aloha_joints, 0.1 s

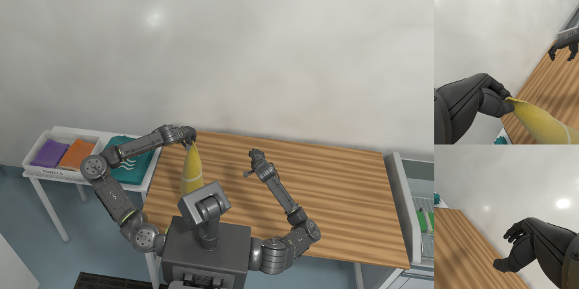R joints 47 34 -41 108 25 -64 34, 625 -143 384, 43 12 -90, 86 24 44, 44, tips 12 11 104, 17 68 106, 3 68 105, -10 68 102, -23 70 92. L joints 120 54 -101 111 79 -54 43, 557 130 533, 22 -9 -97, -90 37 -24, 1, tips 12 -32 105, 18 -48 106, 3 -44 105, -11 -40 103, -23 -42 92. Torso joints 881. Base. Camera -511 -95 1651, 69 7 -72, 14 -99 3
[2.094, 0.939, -1.770, 1.938, 1.377, -0.950, 0.759, 0.01, 0.012, -0.032, 0.105, 0.018, -0.048, 0.106, 0.003, -0.044, 0.105, -0.011, -0.040, 0.103, -0.023, -0.042, 0.092, 0.826, 0.600, -0.707, 1.886, 0.438, -1.126, 0.593, 0.55, 0.012, 0.011, 0.104, 0.017, 0.068, 0.106, 0.003, 0.068, 0.105, -0.010, 0.068, 0.102, -0.023, 0.070, 0.092, 0.881, 0.000, 0.000, 0.000]

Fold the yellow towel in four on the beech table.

[2.095, 0.944, -1.770, 1.940, 1.378, -0.950, 0.756, 0.00, 0.013, -0.033, 0.104, 0.017, -0.046, 0.105, 0.003, -0.043, 0.105, -0.011, -0.040, 0.103, -0.023, -0.042, 0.092, 0.827, 0.598, -0.709, 1.887, 0.435, -1.129, 0.594, 0.55, 0.012, 0.011, 0.104, 0.017, 0.068, 0.105, 0.003, 0.068, 0.105, -0.010, 0.069, 0.102, -0.023, 0.069, 0.092, 0.881, 0.000, 0.000, 0.000]
